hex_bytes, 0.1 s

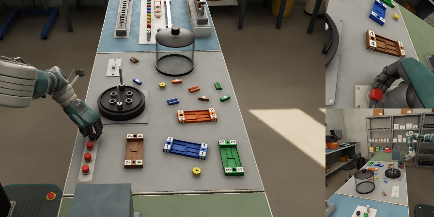R -246 806 824, -1 100 0, 88 1 -48, 17, tips 15 30 125, 24 62 125, 6 61 125, -10 40 66, -21 39 60. Base. Camera 832, 0 65 76, 100 0 0

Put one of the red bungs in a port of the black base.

800800800800800800FFF80D8317EF8007E87F98007E27F28008007F380D8007F3800800800
